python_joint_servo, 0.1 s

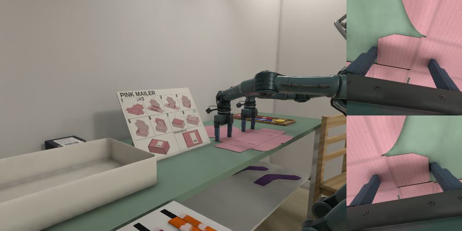R joints 76 12 -77 59 74 -91 50, 574 -66 14, 1 3 -100, -7 -100 -3, 100. L joints 93 26 -110 62 103 -75 29, 589 202 14, 0 -3 -100, -7 -100 3, 100. Torso joints 310. Base. Camera -1 1288 331, 64 -75 -17, -76 -65 0
right.servo_j([1.333, 0.203, -1.337, 1.030, 1.292, -1.583, 0.868])
right.gripper.move(0.100)
left.servo_j([1.628, 0.461, -1.922, 1.074, 1.803, -1.301, 0.498])
left.gripper.move(0.100)
torso.move(0.310)
base.move(0.000, 0.000, 0.000)

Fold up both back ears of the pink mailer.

right.servo_j([1.339, 0.187, -1.356, 1.015, 1.311, -1.561, 0.874])
left.servo_j([1.621, 0.448, -1.919, 1.073, 1.805, -1.297, 0.507])
torso.move(0.311)
